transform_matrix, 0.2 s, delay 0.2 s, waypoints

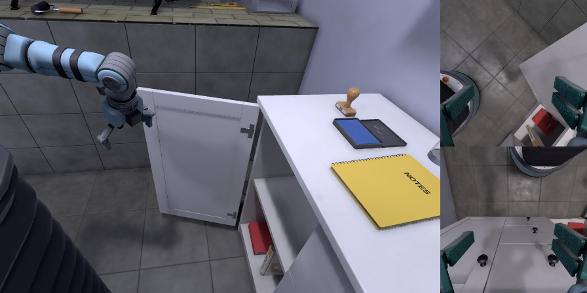R 454 -212 788, 0 0 -100, 0 100 0, 120. L 215 473 742, -14 31 -94, 72 69 12, 120. Camera 372 -77 1170, 16 73 -66, 99 -15 7
right matrix: -1.000 0.000 0.000 0.454 0.000 1.000 -0.001 -0.212 0.000 -0.001 -1.000 0.788; gripper: 0.120
left matrix: -0.682 0.718 -0.138 0.215 0.660 0.686 0.308 0.473 0.315 0.119 -0.941 0.742; gripper: 0.120

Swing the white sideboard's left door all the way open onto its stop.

done
